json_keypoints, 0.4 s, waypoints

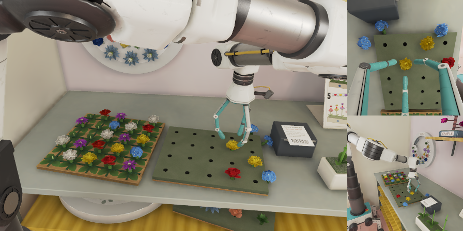R 509 -470 69, 0 0 -100, -80 60 0, 57, tips 0 -35 200, 31 18 199, -30 17 199. Base. Camera -250 -329 604, 85 7 -52, 9 -100 1
{"arm": {"points": [509.2, -470.3, 189.3, 539.8, -493.3, 69.3, 478.0, -446.8, 69.4], "thumb": [0.0, -35.2, 199.7], "index": [30.6, 17.6, 199.2], "middle": [-30.0, 17.4, 199.4]}, "base": [0.0, 0.0, 0.000]}

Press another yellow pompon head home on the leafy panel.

{"arm": {"points": [509.8, -470.1, 154.9, 537.7, -491.8, 34.7, 480.2, -448.5, 35.1], "thumb": [0.0, -31.2, 199.7], "index": [27.6, 16.1, 199.2], "middle": [-27.0, 15.9, 199.5]}, "base": [0.0, 0.5, 0.000]}
